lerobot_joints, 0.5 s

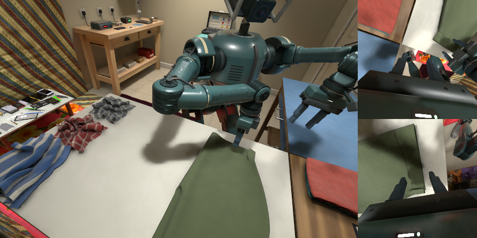R joints 90 41 -92 130 -95 92 48, 332 -131 812, 5 -6 -100, -66 75 -8, 59. L joints 109 25 -94 97 116 -85 38, 417 31 935, -10 -16 -98, -54 -82 19, 50. Torso joints 254. Base. Camera 687 -544 1275, -72 31 -62, 34 94 7
{"right_j1.pos": 89.9, "right_j2.pos": 41.1, "right_j3.pos": -92.0, "right_j4.pos": 130.3, "right_j5.pos": -94.6, "right_j6.pos": 91.9, "right_j7.pos": 47.8, "right_grip.pos": 54, "left_j1.pos": 109.0, "left_j2.pos": 24.9, "left_j3.pos": -93.9, "left_j4.pos": 96.6, "left_j5.pos": 115.9, "left_j6.pos": -85.5, "left_j7.pos": 38.3, "left_grip.pos": 46, "t1.pos": 253.7, "forward.pos": 0.0, "left.pos": 0.0, "turn_left.pos": 0.0}

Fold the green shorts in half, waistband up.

{"right_j1.pos": 87.7, "right_j2.pos": 41.7, "right_j3.pos": -93.7, "right_j4.pos": 129.5, "right_j5.pos": -97.9, "right_j6.pos": 90.4, "right_j7.pos": 46.5, "right_grip.pos": 54, "left_j1.pos": 109.0, "left_j2.pos": 24.9, "left_j3.pos": -93.9, "left_j4.pos": 96.6, "left_j5.pos": 115.9, "left_j6.pos": -85.5, "left_j7.pos": 38.3, "left_grip.pos": 46, "t1.pos": 253.7, "forward.pos": -0.1, "left.pos": -0.1, "turn_left.pos": 0.0}
